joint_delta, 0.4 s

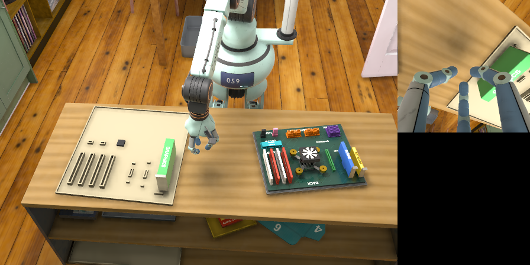R joints 11 43 72 1 61 79, 605 -114 148, 0 0 -100, 0 -100 0, 26, tips 0 -21 147, 17 11 147, -18 10 147. Torso joints 320. Base. Camera 1474 -6 1176, -67 -9 -74, -9 100 -4

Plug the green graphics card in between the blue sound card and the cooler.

R584561390505548438501i500500500m501500500 B500500500
